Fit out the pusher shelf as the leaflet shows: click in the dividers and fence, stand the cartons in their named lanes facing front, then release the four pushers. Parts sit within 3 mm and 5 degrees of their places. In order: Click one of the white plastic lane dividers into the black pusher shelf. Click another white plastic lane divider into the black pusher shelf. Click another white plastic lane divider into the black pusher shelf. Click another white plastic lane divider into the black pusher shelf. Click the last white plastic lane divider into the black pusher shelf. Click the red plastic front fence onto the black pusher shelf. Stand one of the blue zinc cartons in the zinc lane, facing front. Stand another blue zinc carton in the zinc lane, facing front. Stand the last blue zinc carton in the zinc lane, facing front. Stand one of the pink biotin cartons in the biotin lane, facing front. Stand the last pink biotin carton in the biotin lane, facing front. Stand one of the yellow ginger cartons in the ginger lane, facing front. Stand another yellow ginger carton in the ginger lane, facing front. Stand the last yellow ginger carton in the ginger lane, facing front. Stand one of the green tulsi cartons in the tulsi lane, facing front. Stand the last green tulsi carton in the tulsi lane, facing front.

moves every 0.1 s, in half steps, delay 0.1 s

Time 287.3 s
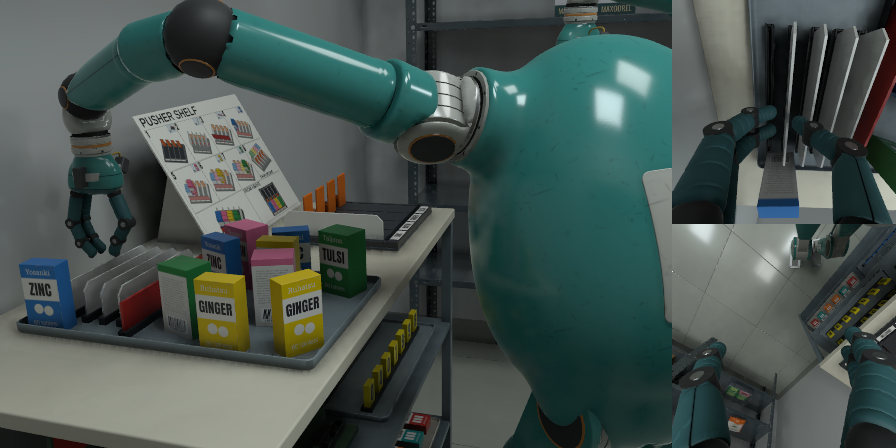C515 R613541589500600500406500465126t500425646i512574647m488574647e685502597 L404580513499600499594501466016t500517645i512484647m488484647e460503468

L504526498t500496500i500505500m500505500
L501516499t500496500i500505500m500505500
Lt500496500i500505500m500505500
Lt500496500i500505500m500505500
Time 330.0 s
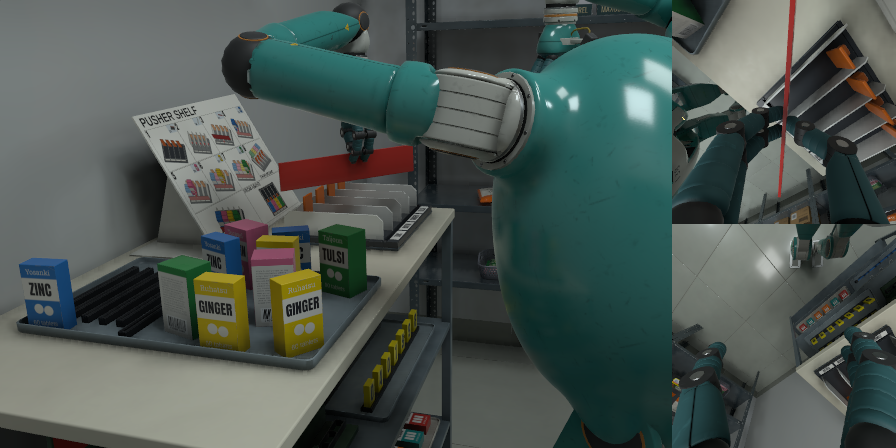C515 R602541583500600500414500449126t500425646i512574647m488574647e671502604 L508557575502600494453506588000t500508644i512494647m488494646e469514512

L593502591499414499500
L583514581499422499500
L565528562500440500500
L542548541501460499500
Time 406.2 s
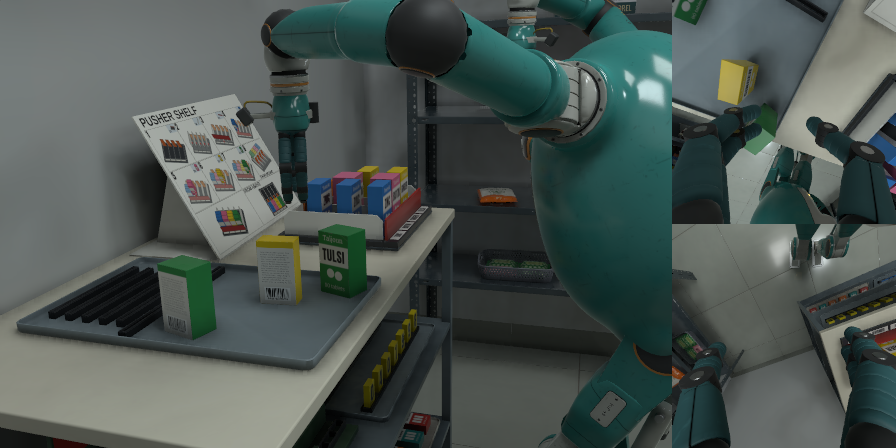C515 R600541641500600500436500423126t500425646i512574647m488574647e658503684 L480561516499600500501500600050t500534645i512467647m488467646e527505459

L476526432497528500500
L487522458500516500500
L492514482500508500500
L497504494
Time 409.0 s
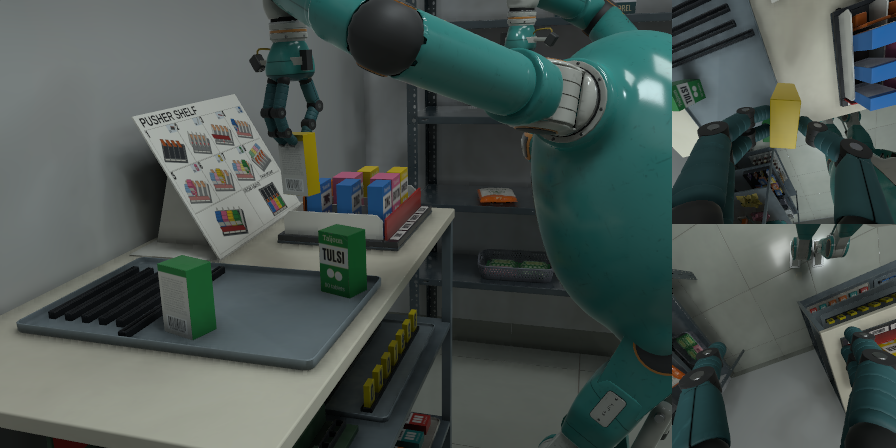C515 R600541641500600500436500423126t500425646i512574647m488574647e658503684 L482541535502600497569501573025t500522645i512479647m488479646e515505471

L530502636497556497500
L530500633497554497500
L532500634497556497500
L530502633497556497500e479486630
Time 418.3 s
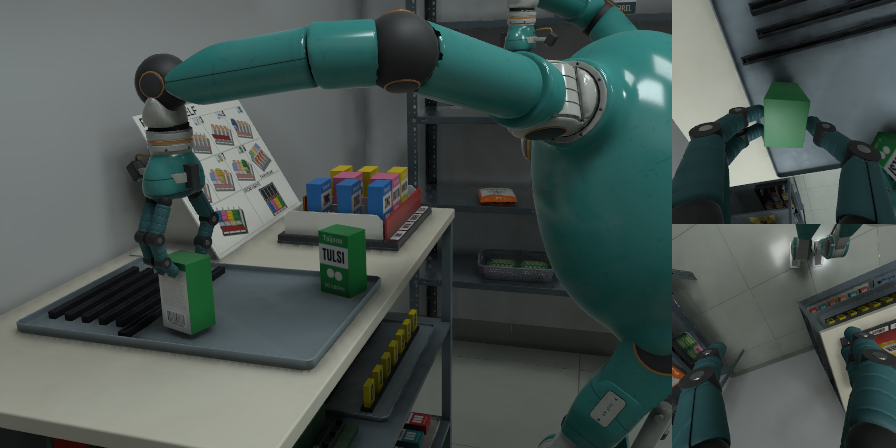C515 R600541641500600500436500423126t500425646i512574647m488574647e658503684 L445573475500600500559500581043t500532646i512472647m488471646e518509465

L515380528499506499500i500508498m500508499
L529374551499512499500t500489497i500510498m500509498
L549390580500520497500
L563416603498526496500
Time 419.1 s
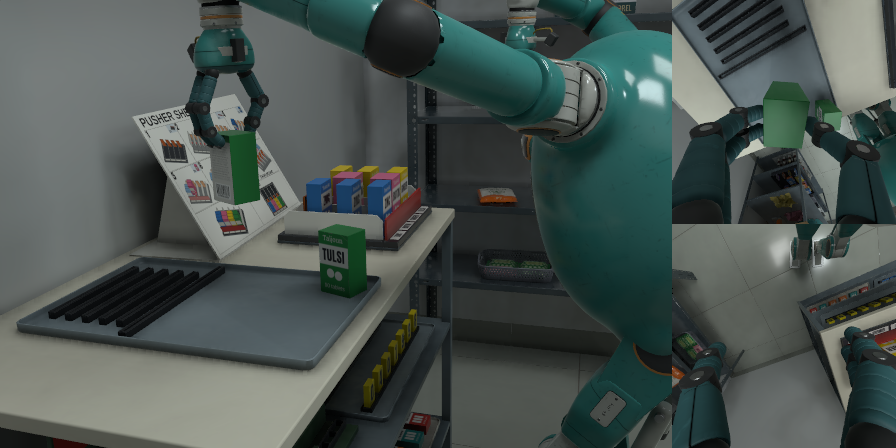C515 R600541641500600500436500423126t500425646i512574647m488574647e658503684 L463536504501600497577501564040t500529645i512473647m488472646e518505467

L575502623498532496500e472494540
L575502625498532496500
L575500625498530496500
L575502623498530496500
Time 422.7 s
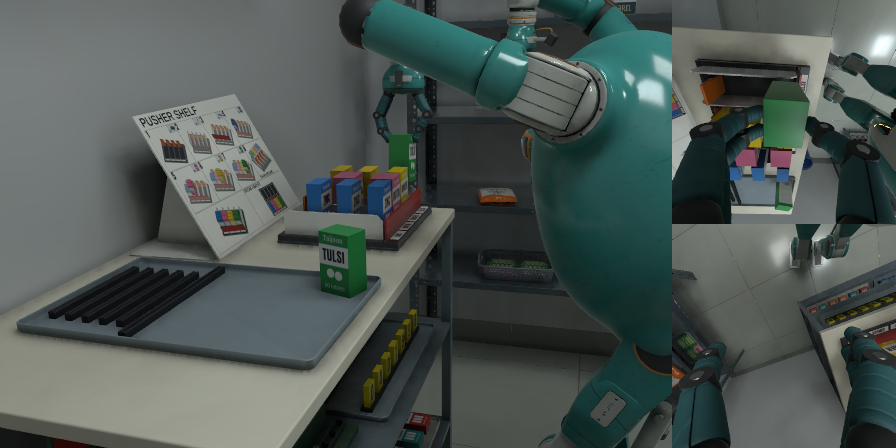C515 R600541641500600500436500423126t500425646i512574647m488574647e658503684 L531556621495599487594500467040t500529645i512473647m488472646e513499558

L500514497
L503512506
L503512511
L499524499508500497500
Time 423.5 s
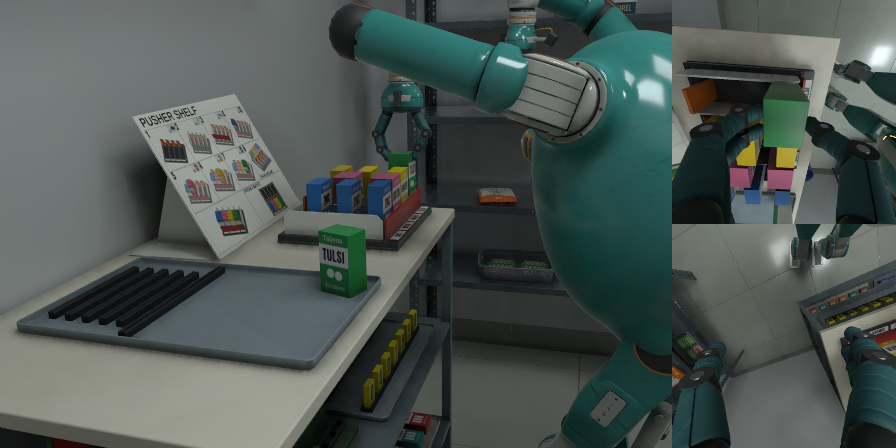C515 R600541641500600500436500423126t500425646i512574647m488574647e658503684 L530566620496600493595501467040t500529645i512473647m488472646e508504553

L499516499e497502494
L501506501
hold
hold
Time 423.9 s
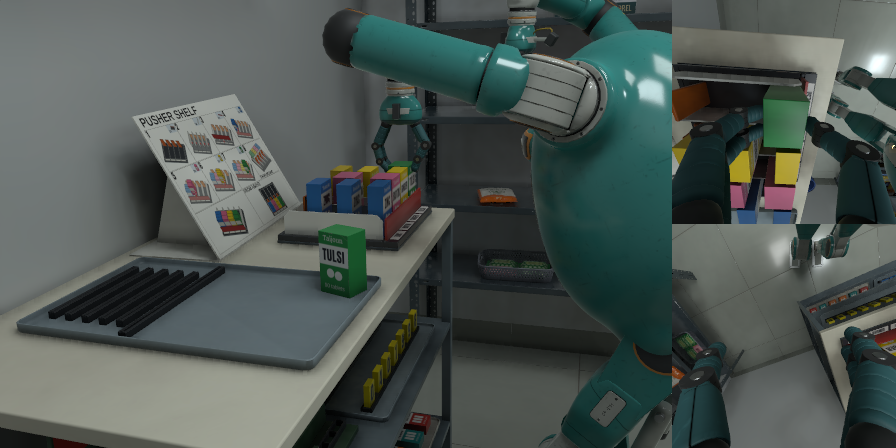C515 R600541641500600500436500423126t500425646i512574647m488574647e658503684 L530572618498600499595501467040t500529645i512473647m488472646e506506550

L500502500t500492498i500507498m500506499
L500504500t500497500i500502500m500502500
L500502500t500501500i500499500m500499500
L500500500t500502500i500498500m500498500
L500496500t500503500i500497500m500497500
L500490500t500504500i500496500m500496500
L500480500t500510500i500489500m500490500
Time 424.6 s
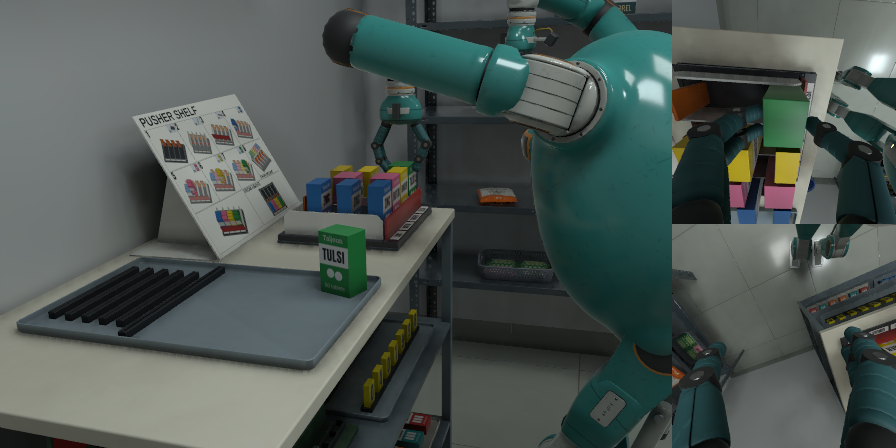C515 R600541641500600500436500423126t500425646i512574647m488574647e658503684 L530571618498600499595501467045t500532645i512470647m488470646e506506550

L499468499
L497456492501496499500
L493452480500492500500
L487468455500486500500m500498500
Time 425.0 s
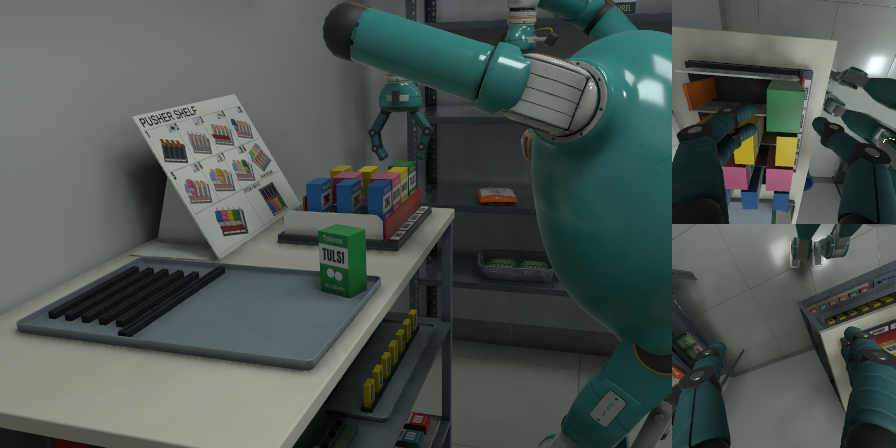C515 R600541641500600500436500423126t500425646i512574647m488574647e658503684 L530563617499600499595501469064t500541645i512460647m488461646e506503548

L478486429500478500500
L469496401500468500500e478486399
L462498381500462500500e481486375
L462498373500460500500e489496363
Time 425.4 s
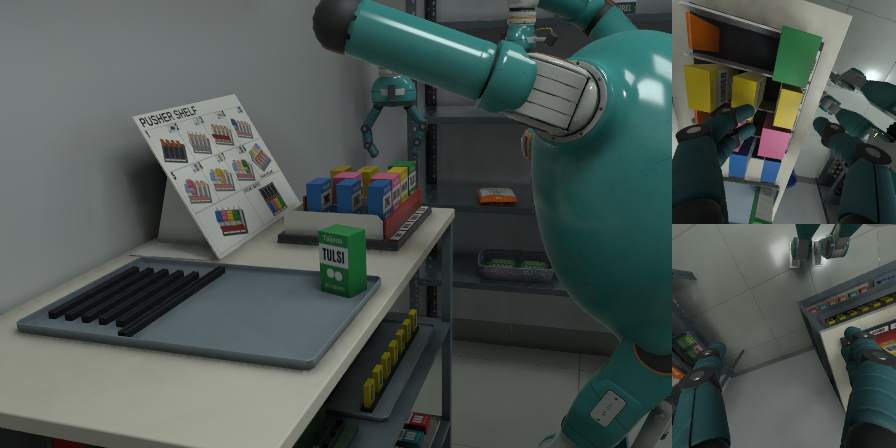C515 R600541641500600500436500423126t500425646i512574647m488574647e658503684 L524560600499600500599501488065t500542645i512460647m488460646e502500533

L460502369499458499500e500504357
L460498372499458499500e515504356
L460500372499458499500e528512360
L460498372499460501500e542516362
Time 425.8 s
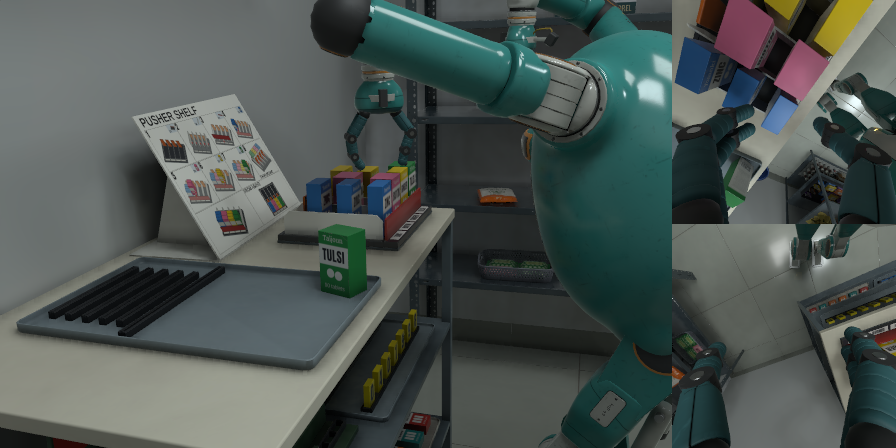C515 R600540641500600500436500423126t500425646i512574647m488574647e658503684 L516560571499600501598500519065t500542645i512460647m488460646e503500502

L459502370499458501500e556520364
L459500370500458500500
L460498372499458499500
L461500370497458500500
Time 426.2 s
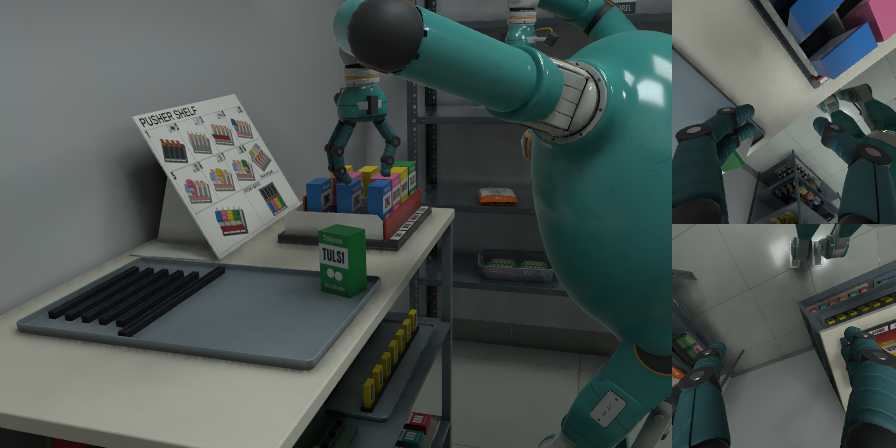C515 R600541641500600500436500423126t500425646i512574647m488574647e658503684 L507561543499600501587500549065t500542645i512460647m488460646e515504472

L460502372499460501500
L464512386499464501500
L470524402499468501500e567520450
L478528432499478501500
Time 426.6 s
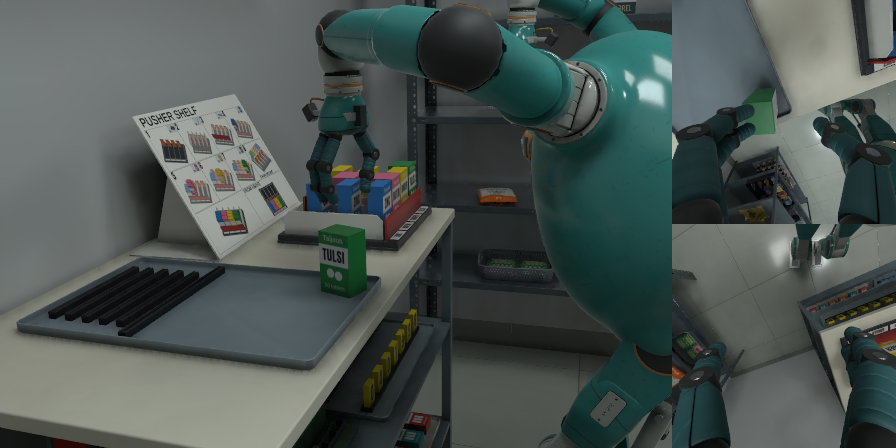C515 R600541641500600500436500423126t500425646i512574647m488574647e658503684 L500563516499600501569500572065t500542645i512460647m488460646e534509452

L485522460499488501500
L493514480497494500500
hold
hold
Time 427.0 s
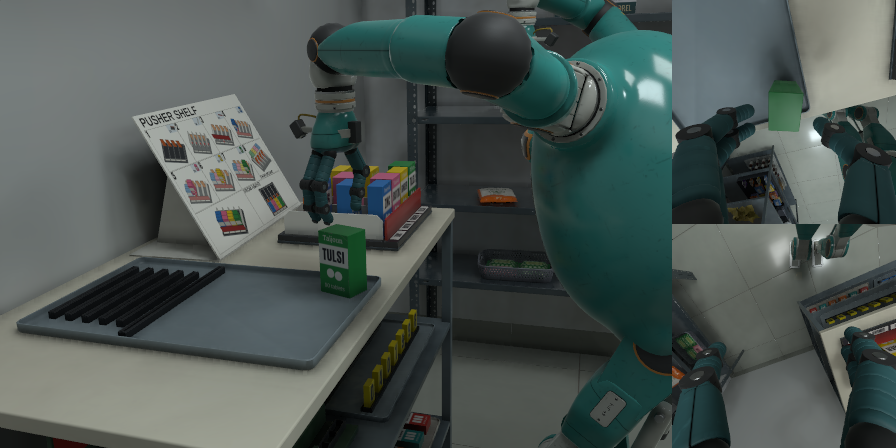C515 R600541641500600500436500423126t500425646i512574647m488574647e658503684 L498567508499600500563500578065t500542645i512460647m488460646e541511448

hold
L503510500t500495500i500505500m500505500
L504520498
L503532500501500499500t500495500i500505500m500505500
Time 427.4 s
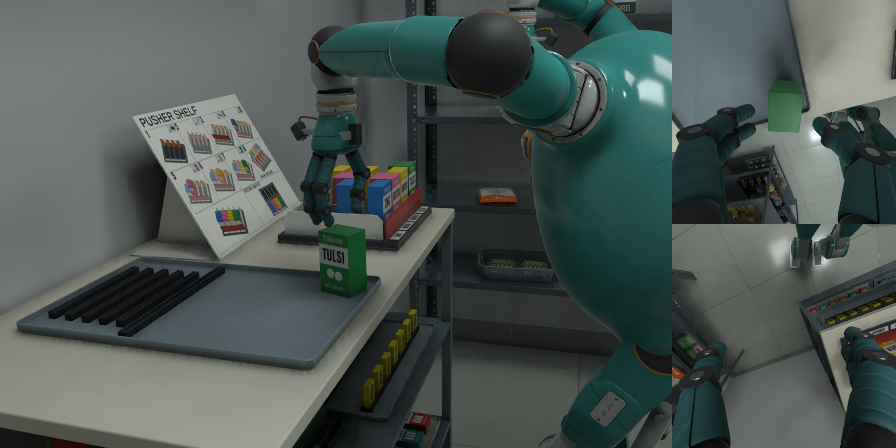C515 R600541641500600500436500423126t500425646i512574647m488574647e658503684 L498568508499600500563501578061t500540645i512461647m488461646e541511448

L501538501t500495500i500505500m500505500
L500532500t500495500i500505500m500505500
L500522500t500495500i500505500m500505500
L500512500t500495500i500505500m500505500
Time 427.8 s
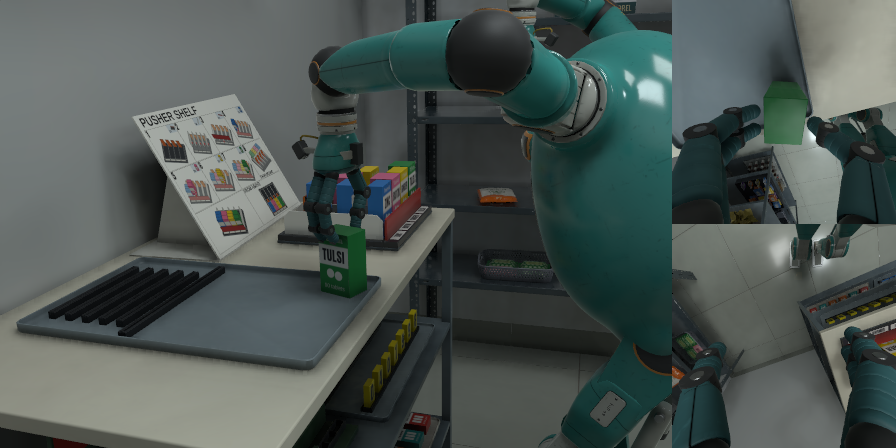C515 R600541641500600500436500423126t500425646i512574647m488574647e658503684 L498575508500600500563500578051t500535645i512466647m488466646e541510448

Lt500495500i500505500m500505500
Lt500495500i500505500m500505500
L500496500t500500499i500506500m500501500
L500484500t500496499i500503499m500502499
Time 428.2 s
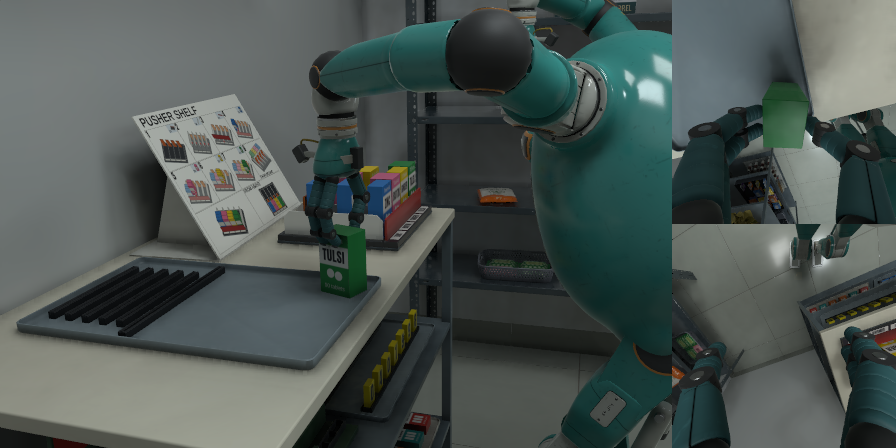C515 R600541641500600500436500423126t500425646i512574647m488574647e658503684 L498576508500600500563500578042t500530646i512471647m488471647e541510448

L501468501t500492498i500505498m500505499e500510497
L500440508500496500500t500487497i500507498m500508498
L502412521500490500500
L506392546501480501500i500509498m500508498
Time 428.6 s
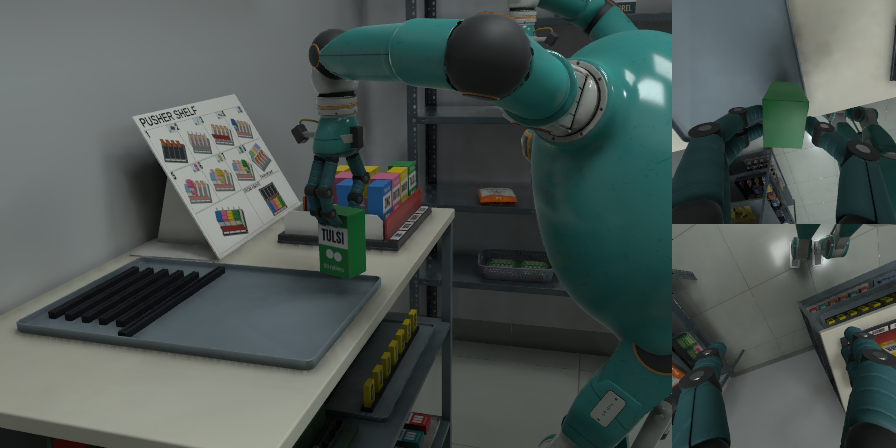C515 R600541641500600500436500423126t500425646i512574647m488574647e658503684 L498566509499600500561500579040t500529645i512472647m488471646e541511447

L511382575501468501500m500509498
L513396604501454501500
L517422624500444503500
L519452634500440503500
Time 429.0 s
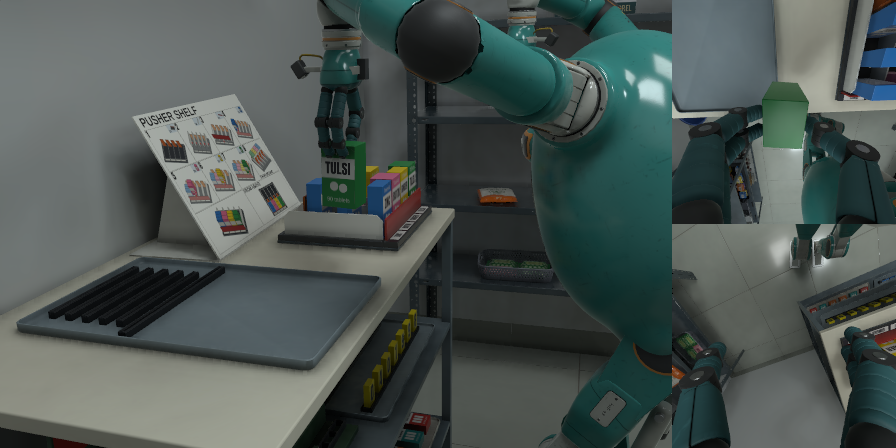C515 R600541641500600500436500423126t500425646i512574647m488574647e658503684 L501543527497600502537500593040t500529645i512472647m488472646e528506457

L519476634502438504500
L519492634502438504500e433468621
L520498632500438503500e446468627
L520500632499438504500e459468634
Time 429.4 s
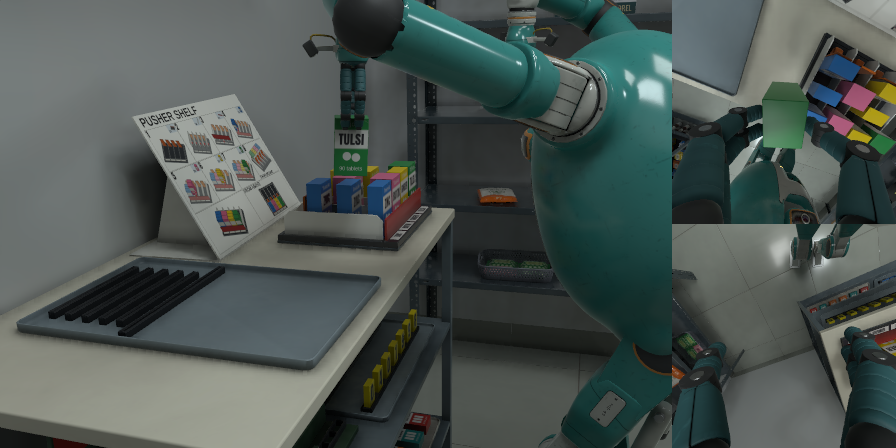C515 R600541641500600500436500423126t500425646i512574647m488574647e658503684 L504538553494600500498500600040t500529645i512472647m488472646e510499482

L519502634500438506500
L518502635500438506500
L519502634499438504500
L520500632499438504500
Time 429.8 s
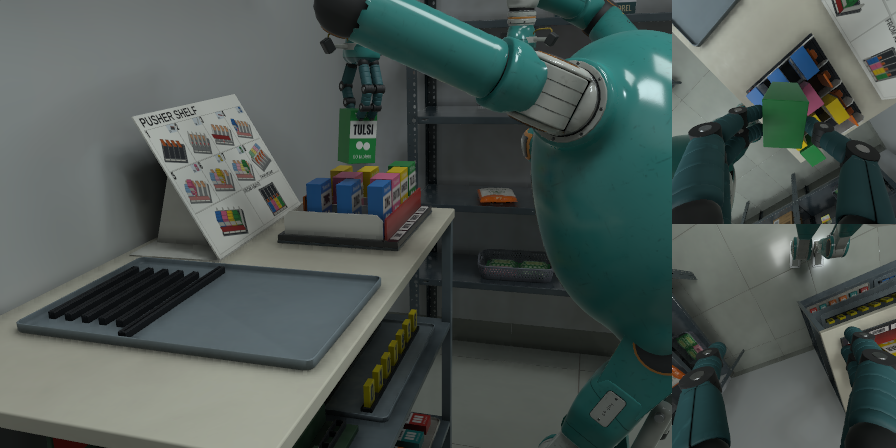C515 R600541641500600500436500423126t500425646i512574647m488574647e658503684 L508538585492600495448500586040t500529645i512472647m488472646e504494512

L519500631499438504500e530482639
L517500627499440504500
L515502620497444503500
L513510598497454503500
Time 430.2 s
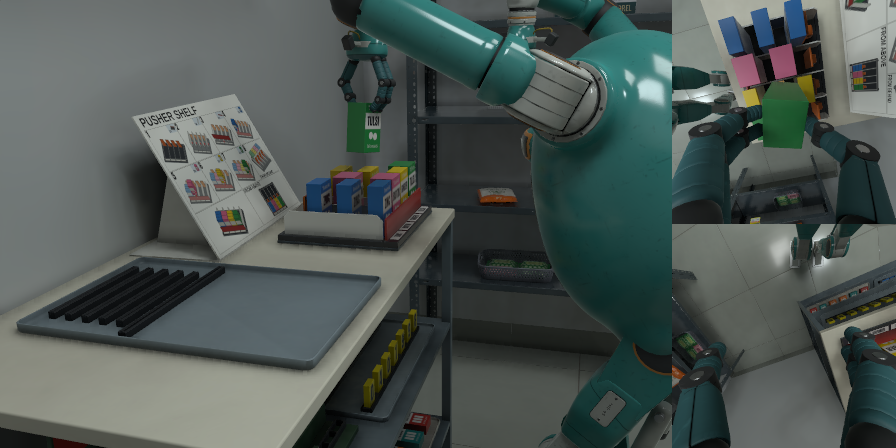C515 R600541641500600500436500423126t500425646i512574647m488574647e658503684 L512538614493599490416500554040t500529645i512472647m488472646e510490543

L508518572500466503500
L503534541501480501500
L501552517501492501500
L499562504
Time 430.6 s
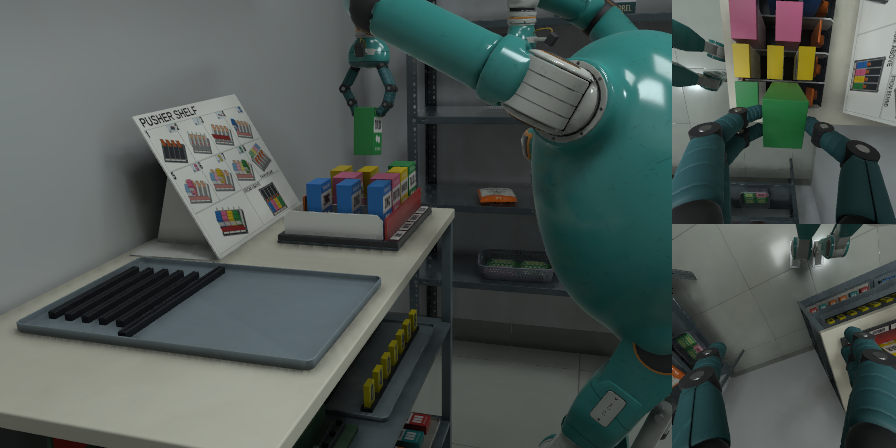C515 R600541642500600500436500423126t500425646i512574647m488574647e658503684 L514542627495599487406500535040t500529645i512472647m488472646e517494561

L500562500500500500500
L500546500
L500526500
L501512499
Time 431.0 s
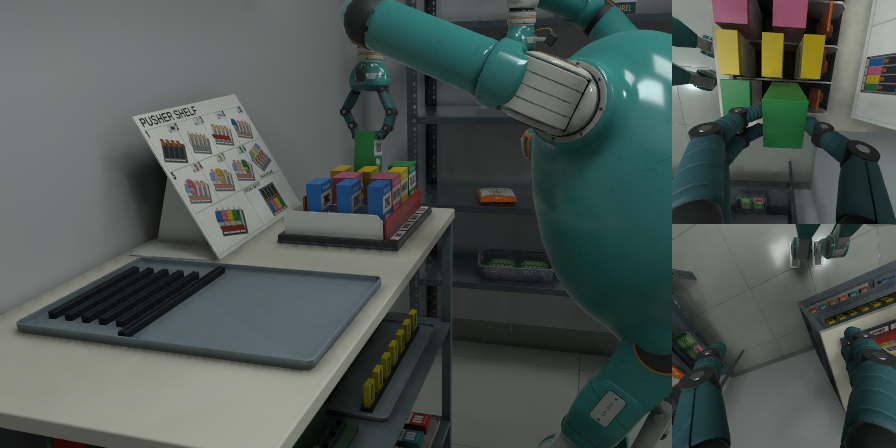C515 R600541641500600500436500423126t500425646i512574647m488574647e658503684 L514555628494599487406499534040t500529645i512472647m488472646e515499562

hold
hold
hold
L497504497
L496510496
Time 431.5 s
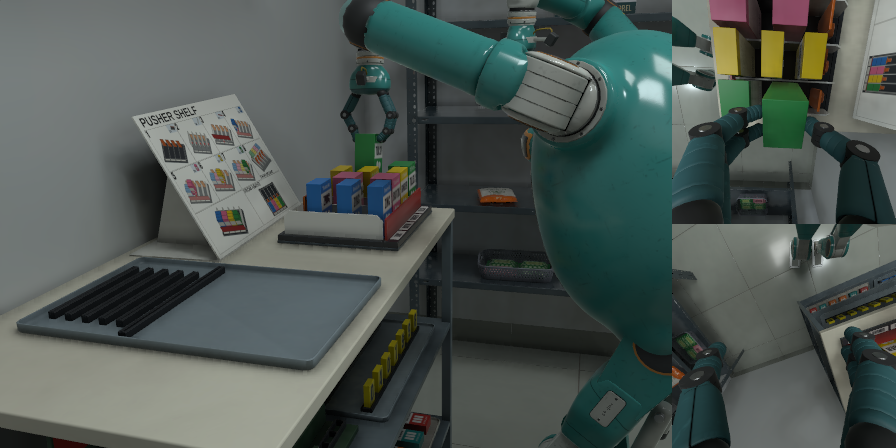C515 R600541641500600500436500423126t500425646i512574647m488574647e658503684 L514556628494599487406499534040t500529645i512472647m488472646e514500561

L496514496
L499514499
L502512507
L503512511503500500500
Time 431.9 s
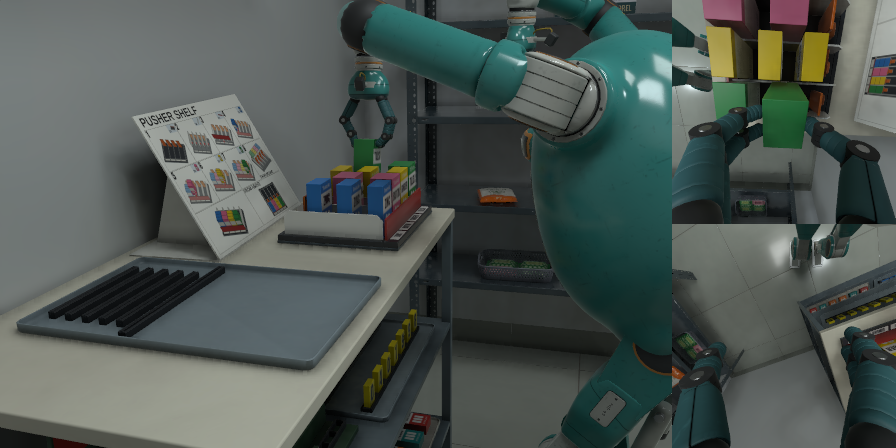C515 R600541641500600500436500423126t500425646i512574647m488574647e658503684 L513559627494599487406499534040t500529645i512472647m488472646e513501561

L499524499508500497500
L493538480515500495500
L493546478518500492500
L495544485517500494500
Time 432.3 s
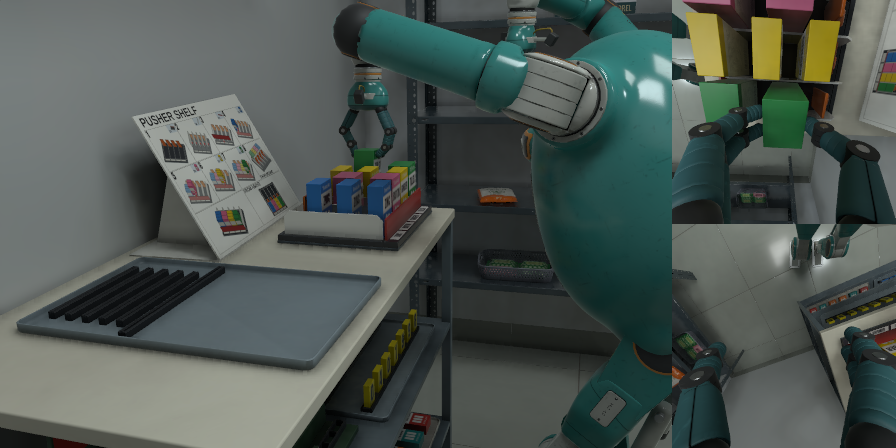C515 R600541641500600500436500423126t500425646i512574647m488574647e658503684 L512565626496600495406498534040t500529645i512472647m488472646e510504557

L498530493
L500516497503500497500
hold
hold
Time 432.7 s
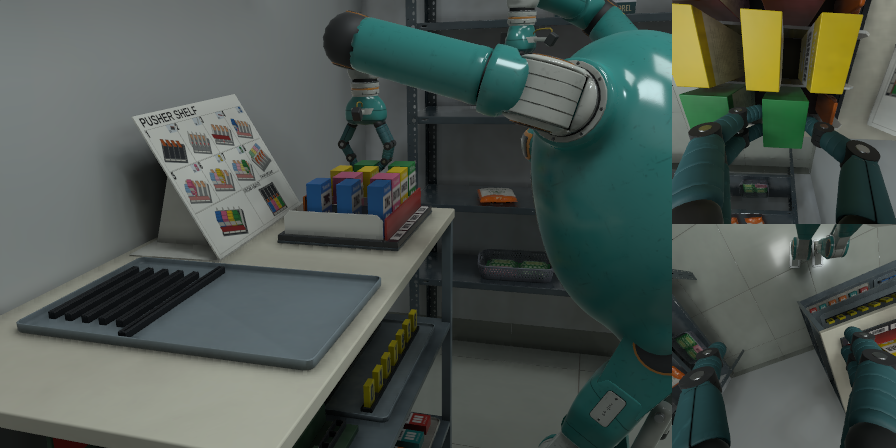C515 R600541641500600500436500423126t500425646i512574647m488574647e658503684 L512571625499600501406499534040t500529645i512472647m488472646e506507551

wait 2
L500502500t500492498i500507498m500506499
L500504500t500497500i500502500m500502500
Lt500501500i500499500m500499500
L499500501t500502500i500498500m500498500
L499496501t500503500i500497500m500497500
L500490500t500504500i500496500m500496500
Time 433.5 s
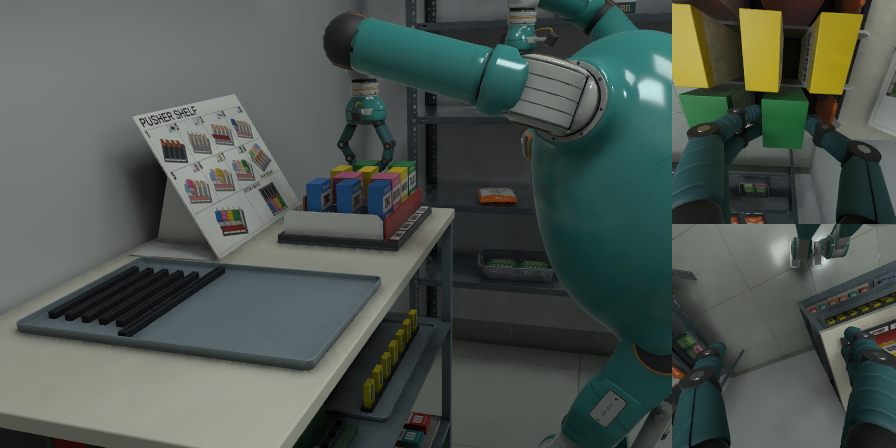C515 R600541641500600500436500423126t500425646i512574647m488574647e658503684 L512571625499600501406499534043t500530645i512470647m488470646e506507551

L500480500t500504500i500496500m500496500
L500470500
L497458497500504500500t500502500
L491452492500510500500
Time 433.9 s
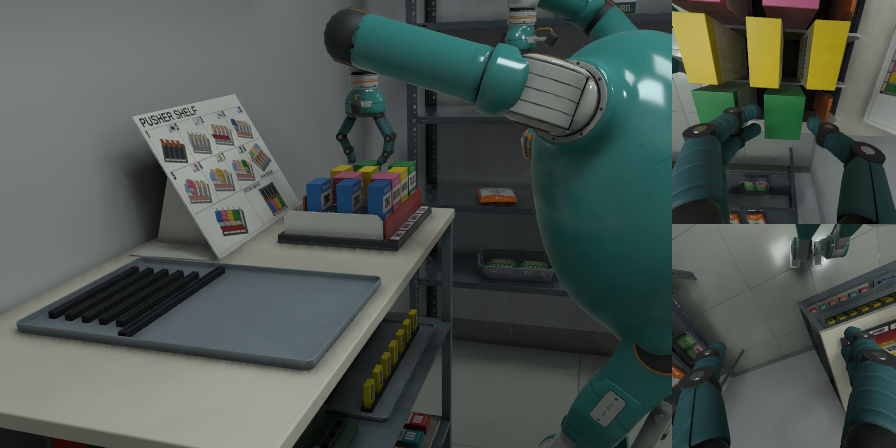C515 R600541641500600500436500423126t500425646i512574647m488574647e658503684 L512566625500600501406499534051t500535645i512466647m488466646e506506551

L476464478500526500500
L462482468500544500500e488492465
L445494453500564500500
L434498442501580501500
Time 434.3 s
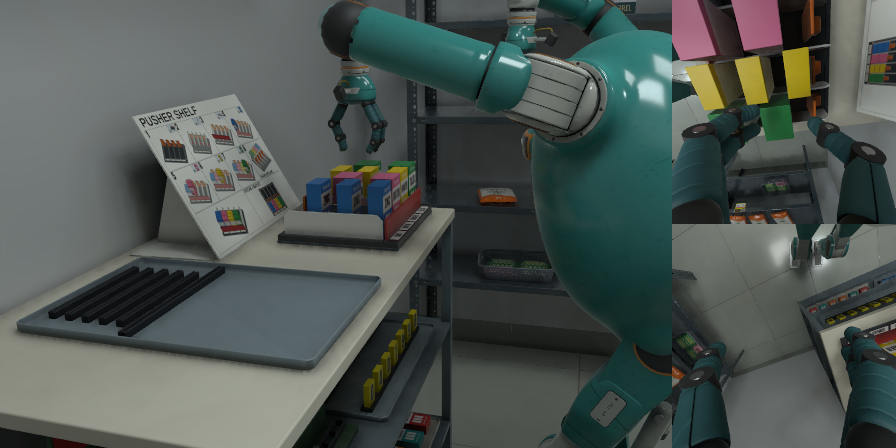C515 R600541641500600500436500423126t500425646i512574647m488574647e658503684 L506560619500600501417499556052t500535645i512466647m488466646e505503546

L425500434501590501500
L422502431499594501500
L422500431499594501500
L425500434500590500500
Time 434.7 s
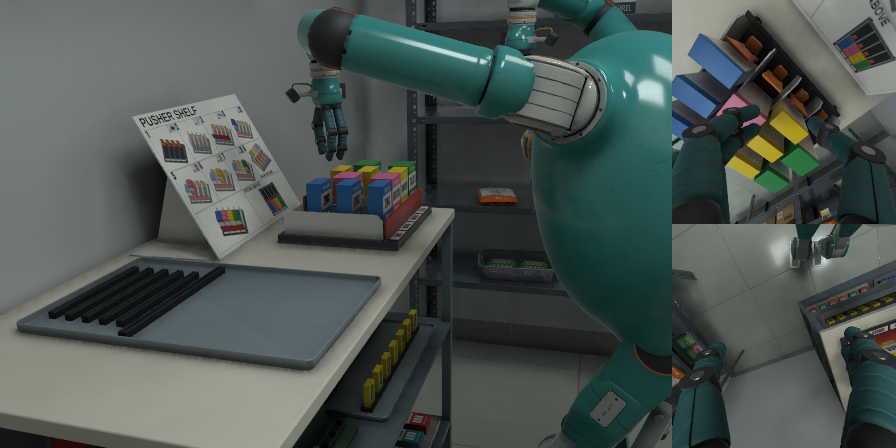C515 R600541641500600500436500423126t500425646i512574647m488574647e658503684 L492560606499600501462499593052t500535645i512466647m488466646e500506533

L434504442500582500500e492508455
L445508453499568501500
L463512469499546501500
L476516478500528500500
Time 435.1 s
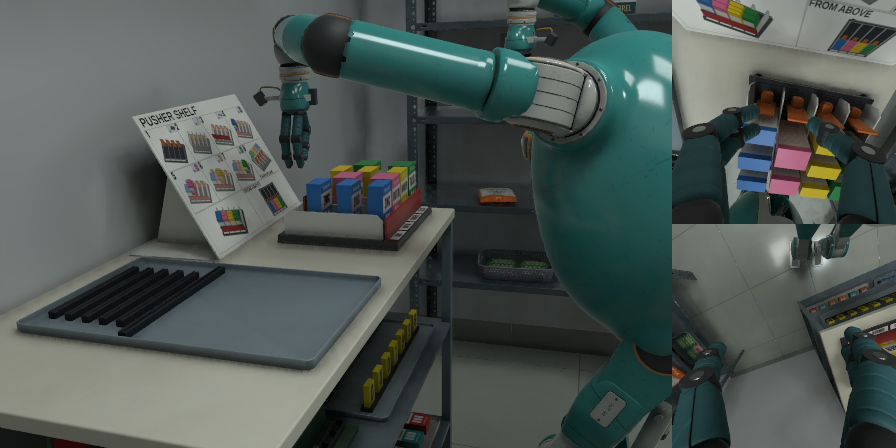C515 R600541641500600500436500423126t500425646i512574647m488574647e658503684 L478561594499600500521500598052t500535645i512466647m488466646e498508523

L490512491500514500500
hold
hold
hold
hold
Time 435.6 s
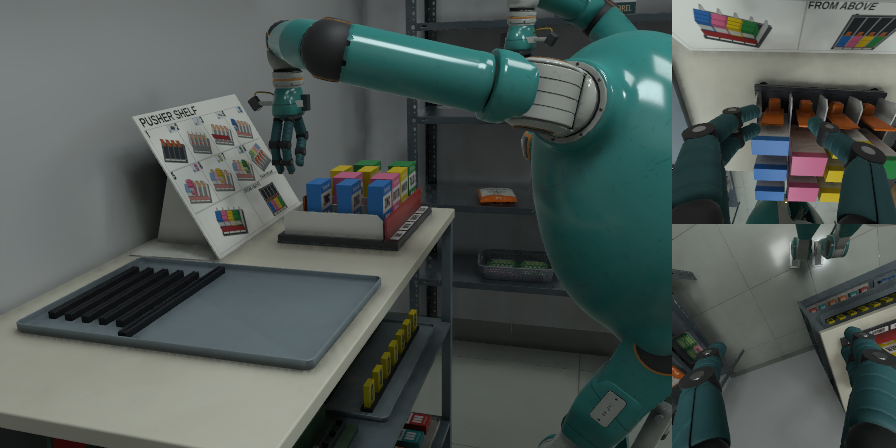C515 R600541641500600500436500423126t500425646i512574647m488574647e658503684 L474563591499600500534500594052t500535645i512466647m488466646e498510521

L501514499t500492500i500508500m500508500
L503528500t500488500i500512500m500512500
L501546499t500488500i500512500m500512500
L500554500t500488500i500512500m500512500
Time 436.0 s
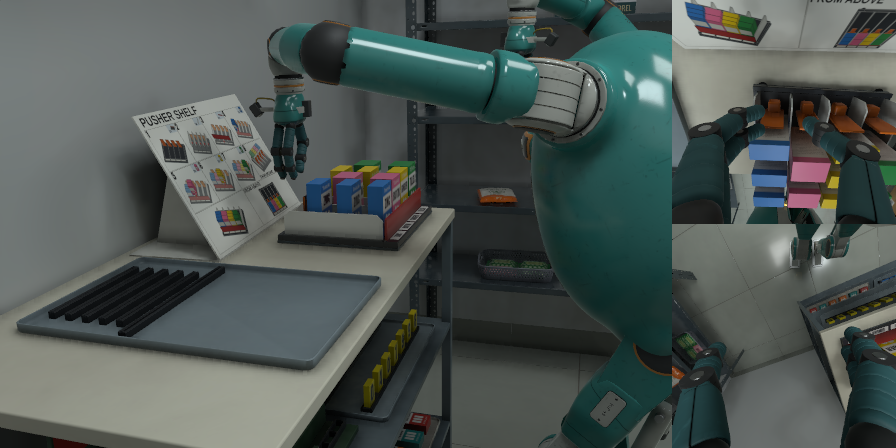C515 R600541641500600500436500423126t500425646i512574647m488574647e658503684 L475566591499600500534501594041t500530645i512471647m488471646e497511521

L503554500t500488500i500512500m500512500
L506544500t500499500i500502500m500501500
L508530497t500495499i500505499m500504499
L513516495t500498500i500502500m500502500
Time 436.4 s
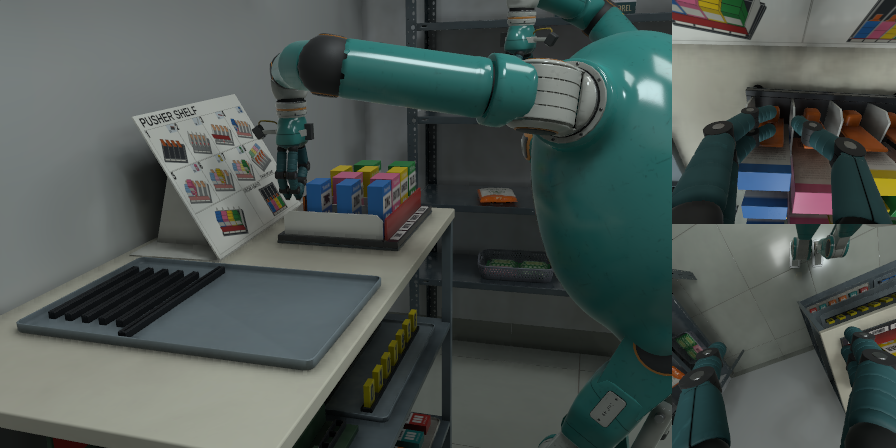C515 R600541641500600500436500423126t500425646i512574647m488574647e658503684 L475578591499600499534501594018t500518645i512483647m488483647e496515520

L518508489t500494499i500505499m500505499
L518502486t500492497i500506498m500506498
L502500491t500501500i500501500m500499500
L486500503t500498500i500502500m500501500
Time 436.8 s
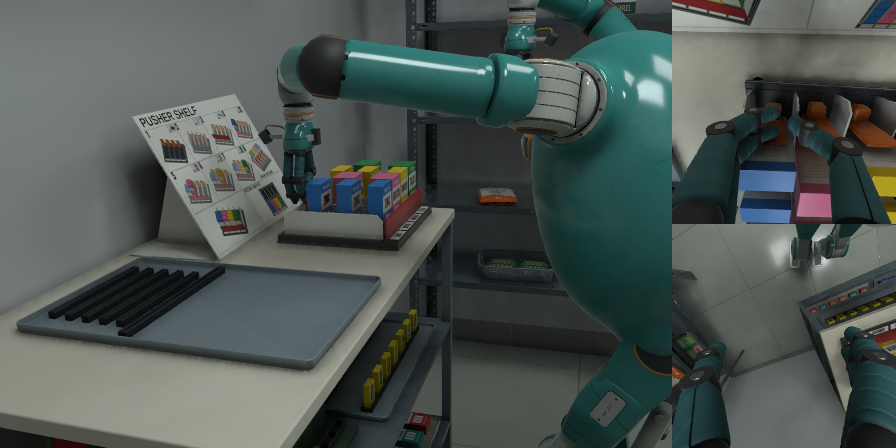C515 R600541641500600500436500423126t500425646i512574647m488574647e658503684 L479579589499600500534501594006t500511644i512488645m488488645e496516517

L483500522t500496499i500504499m500503499
L492500541t500500501i500500501m500501501
L507500555t500500501i500501500e504498552
L520500559t500497499i500503499m500502500
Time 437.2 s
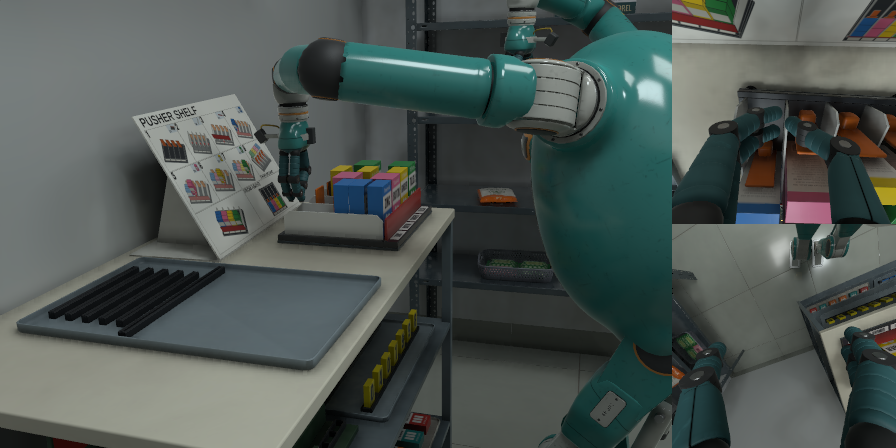C515 R600541641500600500436500423126t500425646i512574647m488574647e658503684 L476579594499600500534501594005t500510644i512489646m488488646e496517522

L525498544t500502501i500499501m500500501
L527498524i500498501
L526500504
L524502495
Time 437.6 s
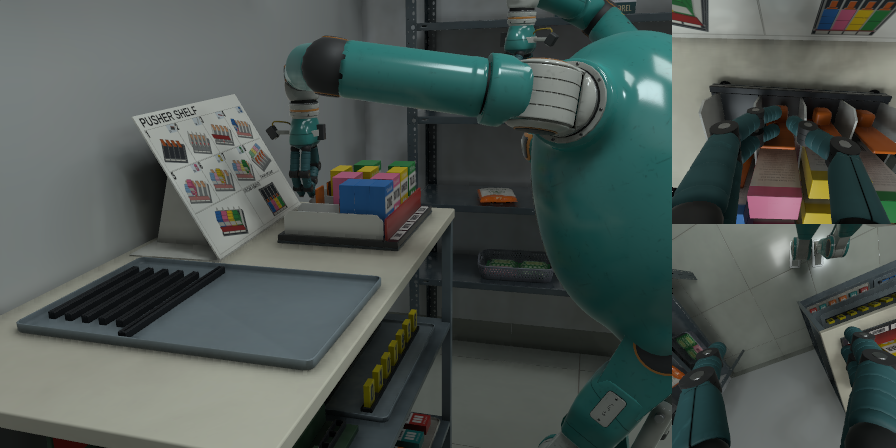C515 R600541641500600500436500423126t500425646i512574647m488574647e658503684 L481579602499600500534501594005t500511645i512489646m488488647e497516531

L504500498
L488500508
L486500528
L494502546
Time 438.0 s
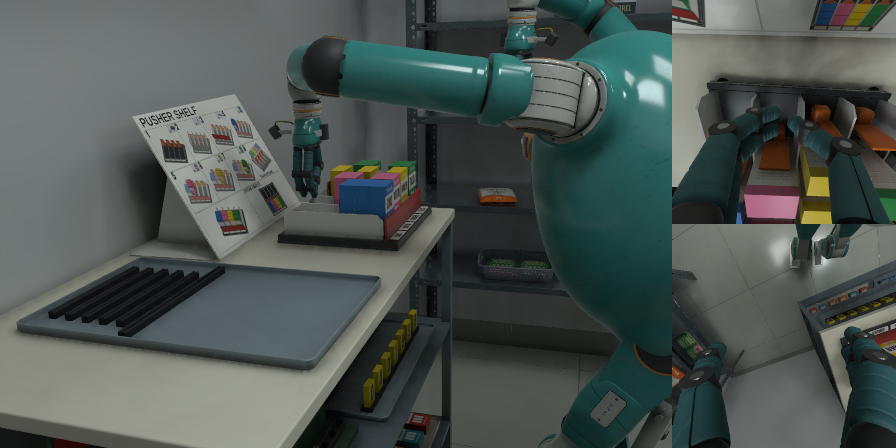C515 R600541641500600500436500423126t500425646i512574647m488574647e658503684 L482579603499600500534501594008t500513645i512488647m488488647e497516531

L509500562
L520500564
L526498548
L527498524
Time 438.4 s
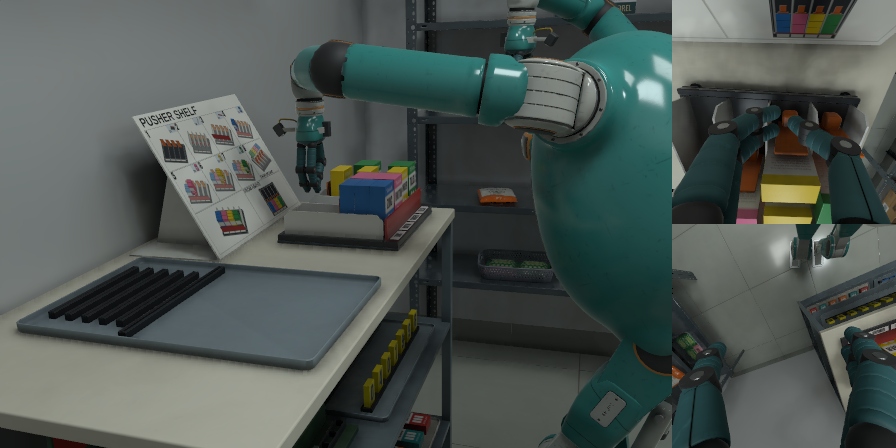C515 R600541641500600500436500423126t500425646i512574647m488574647e658503684 L483579615499600499534501594008t500513645i512488647m488488647e500518543

L527500506
L522502496
L504500498
L488500508
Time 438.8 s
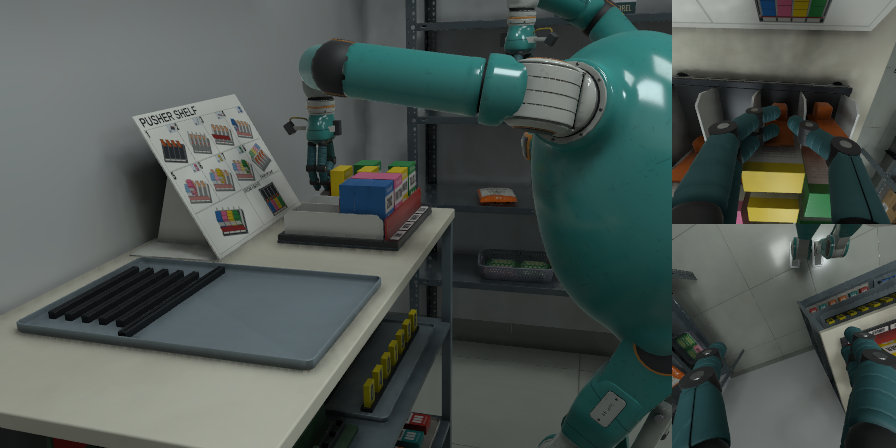C515 R600541641500600500436500423126t500425646i512574647m488574647e658503684 L489579617499600500534501594008t500513645i512488647m488488647e501518545

L486500528
L495500547
L510500560
L521500563
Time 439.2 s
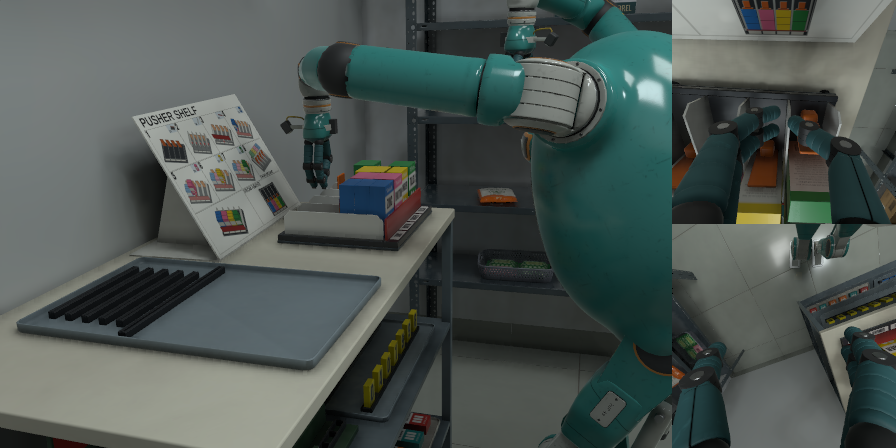C515 R600541641500600500436500423126t500425646i512574647m488574647e658503684 L487579625499600500534501594008t500513645i512488647m488488647e503519551

L525500547
L527500527
L527500506
L522500496
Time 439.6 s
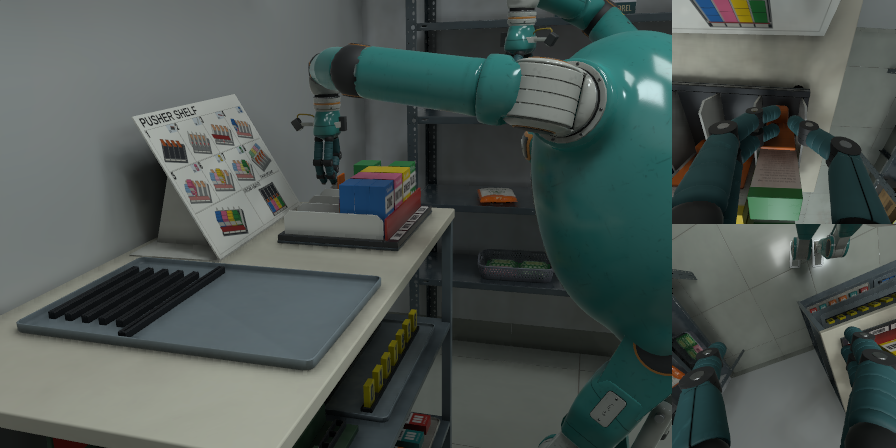C515 R600541641500600500436500423126t500425646i512574647m488574647e658503684 L492579633499600500534501594008t500513645i512488647m488488647e508520561

L504500498
L486498503
L480490507
L483478506
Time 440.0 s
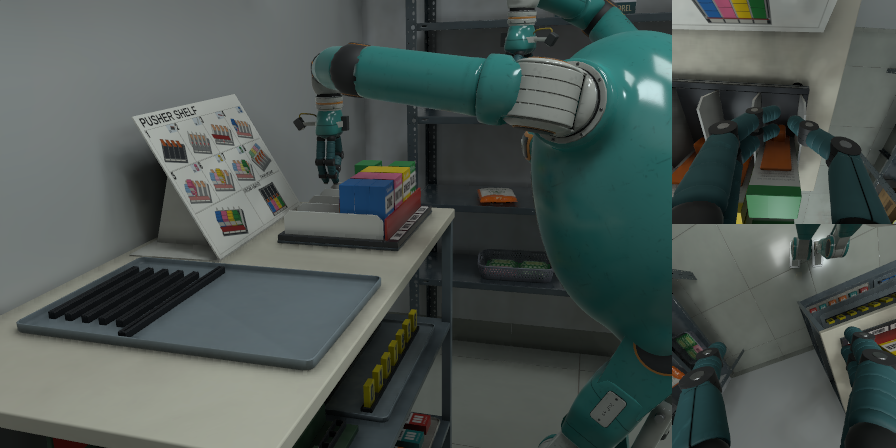C515 R600541641500600500436500423126t500425646i512574647m488574647e658503684 L492578633499600500534501594008t500513645i512488647m488488647e508520561

L490458505
L496438502
L504426498
L513424495
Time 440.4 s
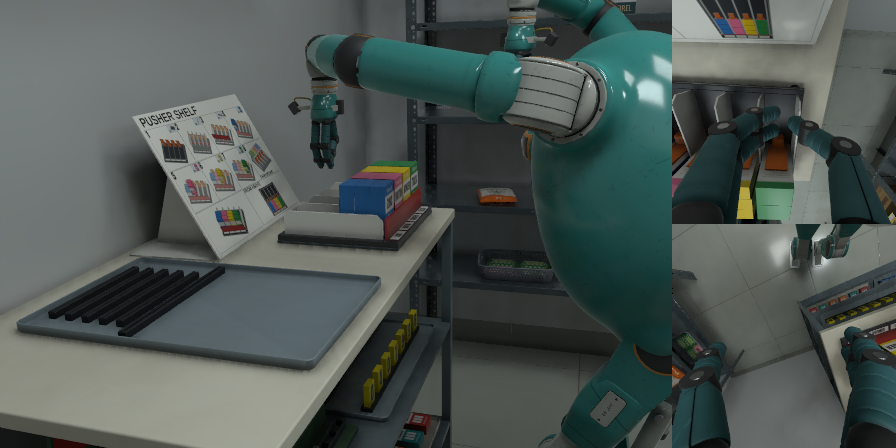C515 R600541641500600500436500423126t500425646i512574647m488574647e658503684 L491568634499600500534500594008t500513645i512488647m488488647e510516562

L517440494
L518458492500498500500
L513480495
hold
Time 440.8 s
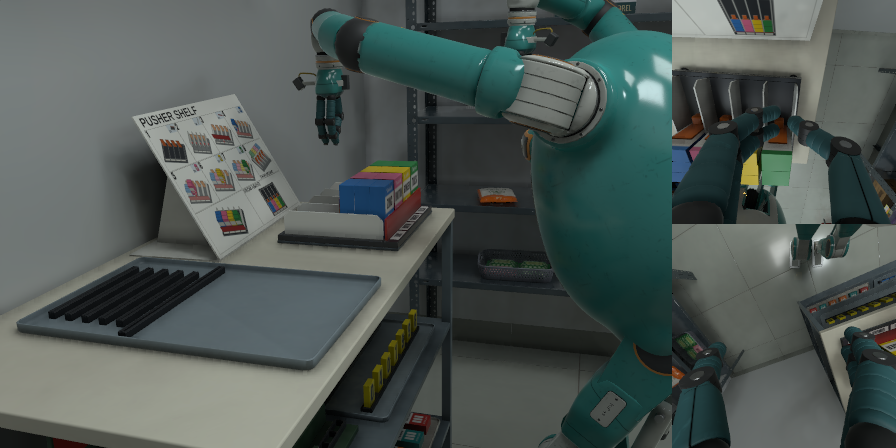C515 R600541641500600500436500423126t500425646i512574647m488574647e658503684 L494557633499600500533500594008t500513645i512488647m488488647e511509561

hold
hold
L510486492t500504500i500496500m500496500
L523472483t500513500i500488500m500488500
L545458471t500520500i500480500m500480500e491464465
